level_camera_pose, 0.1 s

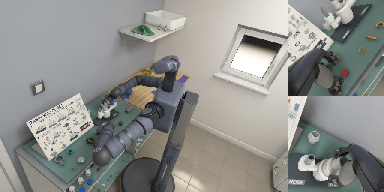R -182 978 1190, 0 100 0, -67 0 74, 45, tips 13 16 124, 24 77 126, 6 76 125, -11 42 56, -22 42 51. L -156 1057 921, 0 100 0, 61 0 -79, 39, tips 15 -20 124, 24 -74 125, 6 -74 126, -10 -40 66, -21 -39 59. Base. Camera 1131, 8 57 82, 99 -14 0
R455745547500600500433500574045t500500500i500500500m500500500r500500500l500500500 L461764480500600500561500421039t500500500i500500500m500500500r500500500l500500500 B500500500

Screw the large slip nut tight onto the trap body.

R454745547500600500433500574031t505518497i499490499m500492498 Li501500500
